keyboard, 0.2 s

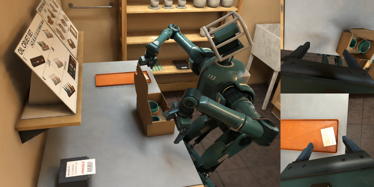R 52 787 1496, -20 89 41, 90 0 43, 96. L 162 717 800, -22 95 21, -22 -25 94, 110. Base. Camera 1728, 2 55 83, 100 -3 0

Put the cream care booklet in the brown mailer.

R> a2 f14 w7 x40
